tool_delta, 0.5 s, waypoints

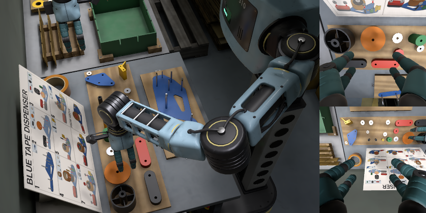R -247 688 777, 0 100 0, 26 0 -97, 69, tips 19 -41 127, 19 44 129, -19 44 129, -19 -44 129. L -115 939 547, 1 100 0, -26 0 97, 75, tips 19 46 132, 19 -45 132, -19 -45 132, -19 45 132. Base. Camera 1063, -1 79 61, 100 1 0

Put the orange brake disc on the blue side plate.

R500500500500500500458t500522482i500478480m500478480r500522480 L529499546500501500508t500503500i500495499m500496499r500505499 B500500500
